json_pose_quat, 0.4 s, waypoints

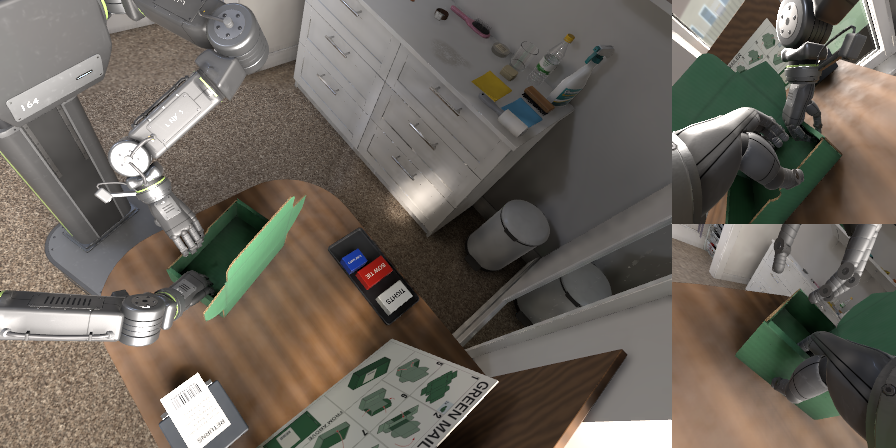R 533 -112 22, 0 11 -99, -4 99 11, 4, tips 14 32 103, 19 48 105, 4 49 103, -10 49 101, -22 50 91. L 464 -66 112, 16 -3 -99, -97 19 -16, 42, tips 13 -12 104, 17 -67 105, 3 -66 105, -10 -67 102, -23 -68 92. Base. Camera 797 -266 888, -11 51 -86, 82 54 22
{"right": {"position": [0.533, -0.112, 0.022], "rotation": [0.001, 0.019, -0.998, -0.056], "gripper": 0.004, "thumb": [0.014, 0.032, 0.103], "index": [0.019, 0.048, 0.105], "middle": [0.004, 0.049, 0.103], "ring": [-0.010, 0.049, 0.101], "little": [-0.022, 0.050, 0.091]}, "left": {"position": [0.464, -0.066, 0.112], "rotation": [0.053, -0.633, 0.770, -0.061], "gripper": 0.042, "thumb": [0.013, -0.012, 0.104], "index": [0.017, -0.067, 0.105], "middle": [0.003, -0.066, 0.105], "ring": [-0.010, -0.067, 0.102], "little": [-0.023, -0.068, 0.092]}, "base": [0.000, 0.000, 0.000]}

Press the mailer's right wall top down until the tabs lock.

{"right": {"position": [0.534, -0.112, 0.021], "rotation": [0.000, 0.018, -0.998, -0.058], "gripper": 0.000, "thumb": [0.015, 0.055, 0.092], "index": [0.017, 0.034, 0.098], "middle": [0.003, 0.043, 0.100], "ring": [-0.010, 0.046, 0.100], "little": [-0.023, 0.050, 0.092]}, "left": {"position": [0.465, -0.119, 0.096], "rotation": [0.066, -0.623, 0.775, -0.079], "thumb": [0.012, -0.012, 0.104]}}
